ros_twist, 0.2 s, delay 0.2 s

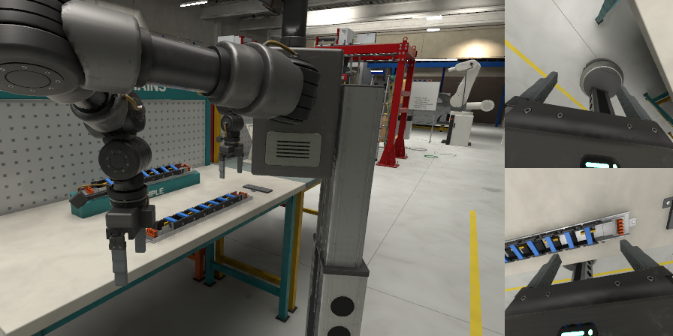R 251 -446 142, 0 0 -100, -50 -86 0, 110. L 353 300 145, 0 0 -100, 12 -99 0, 110. Base. Camera 96 847 476, 5 -97 -23, -100 -6 4

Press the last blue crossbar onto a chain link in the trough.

finished: true
